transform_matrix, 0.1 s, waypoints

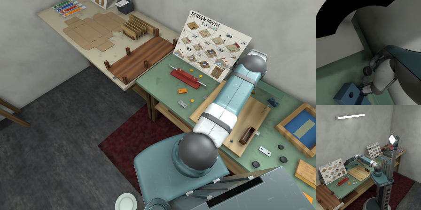R 457 -637 -22, -14 -15 -98, 73 -68 0, 20, tips 17 22 106, 17 70 106, 6 44 75. Base. Camera 2 150 766, 47 -18 -87, -35 -94 0
matrix: 0.671 0.729 -0.138 0.457 0.713 -0.685 -0.150 -0.637 -0.204 0.002 -0.979 -0.022; gripper: 0.020; thumb: 0.017 0.022 0.106; index: 0.017 0.070 0.106; middle: 0.006 0.044 0.075
base: 0.000 0.000 0.000

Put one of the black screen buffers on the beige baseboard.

matrix: 0.681 0.719 -0.139 0.456 0.705 -0.695 -0.142 -0.637 -0.199 -0.002 -0.980 -0.024; gripper: 0.022; thumb: 0.017 0.021 0.106; index: 0.016 0.072 0.108; middle: 0.006 0.044 0.074
